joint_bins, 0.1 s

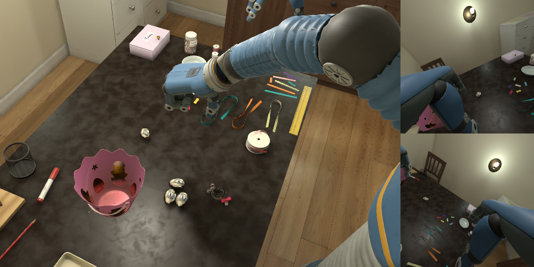R joints 154 27 -12 112 -20 -2 -9, 660 -493 372, 0 0 -100, 100 0 0, 154, tips 26 -17 196, 37 167 199, 7 168 200, -22 168 194. L joints 122 0 35 89 77 28 -74, 792 -39 293, 2 -17 -99, -100 -2 -2, 64, tips 27 -10 198, 27 -129 200, 11 -70 120, -18 -65 107. Torso joints 381. Camera 472 790 1139, 22 -64 -74, -92 -38 6

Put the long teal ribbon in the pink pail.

128 128 128 128 128 128 128 255 128 128 128 128 128 128 128 128 128 128 128 128 120 126 131 124 114 129 143 83 128 125 128 129 131 123 128 128 128 128 128 128 128
